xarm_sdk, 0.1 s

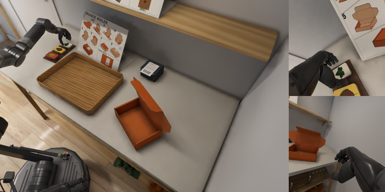R 457 -199 203, 43 45 -79, 86 6 50, 42, tips 15 19 124, 21 75 125, 4 76 125, -12 76 122, -27 78 109. L 124 858 57, 0 0 -100, -44 -90 0, 61, tips 15 -9 124, 21 -84 125, 4 -85 125, -13 -85 121, -27 -87 109. Base. Camera 678 -361 894, 3 62 -78, 100 -4 1
right.set_servo_cartesian([457.1, -198.5, 202.9, 147.4, -21.3, 106.8])
right.set_gripper_position(369)
right.move_thumb(15.2, 18.5, 124.2)
right.move_index(21.2, 75.0, 125.2)
right.move_middle(4.4, 75.5, 124.9)
right.move_ring(-12.4, 75.7, 121.6)
right.move_little(-27.4, 77.7, 109.0)
left.set_servo_cartesian([124.3, 858.1, 56.8, -179.9, -0.2, -26.3])
left.set_gripper_position(540)
left.move_thumb(14.5, -8.7, 124.5)
left.move_index(20.9, -84.4, 125.4)
left.move_middle(3.5, -84.9, 125.2)
left.move_ring(-12.8, -85.0, 121.3)
left.move_little(-27.3, -86.8, 109.0)
base.move(0.0, 0.0, 0.0)

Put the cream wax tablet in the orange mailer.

right.set_servo_cartesian([457.4, -198.4, 202.9, 147.3, -21.3, 106.8])
right.set_gripper_position(370)
right.move_thumb(15.3, 18.9, 124.5)
right.move_middle(4.4, 75.6, 124.9)
right.move_ring(-12.3, 75.7, 121.6)
right.move_little(-27.5, 77.8, 109.0)
left.set_servo_cartesian([126.8, 856.9, 29.7, -180.0, -0.1, -26.0])
left.set_gripper_position(542)
left.move_thumb(14.6, -9.2, 124.5)
left.move_index(20.9, -84.1, 125.4)
left.move_middle(3.5, -84.5, 125.2)
left.move_ring(-12.9, -84.7, 121.3)
left.move_little(-27.3, -87.4, 109.0)
base.move(0.2, -0.1, 0.0)
